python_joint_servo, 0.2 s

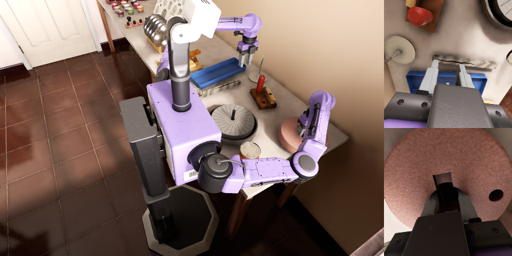R joints 82 19 105 65 -61 -120 3, 612 -105 55, 0 0 -100, 99 -15 0, 39. L joints 134 56 57 92 -29 -115 -18, 515 329 202, 1 0 -100, -100 -6 -1, 37. Torso joints 737. Base. Camera -124 -563 886, 23 62 -75, 93 -36 0
right.servo_j([1.428, 0.333, 1.827, 1.127, -1.068, -2.099, 0.057])
right.gripper.move(0.039)
left.servo_j([2.338, 0.979, 0.993, 1.613, -0.504, -2.010, -0.315])
left.gripper.move(0.037)
torso.move(0.737)
base.move(0.000, 0.000, 0.000)

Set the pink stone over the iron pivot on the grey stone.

right.servo_j([1.443, 0.333, 1.827, 1.128, -1.048, -2.114, 0.062])
right.gripper.move(0.054)
left.servo_j([2.340, 0.981, 0.993, 1.616, -0.504, -2.010, -0.314])
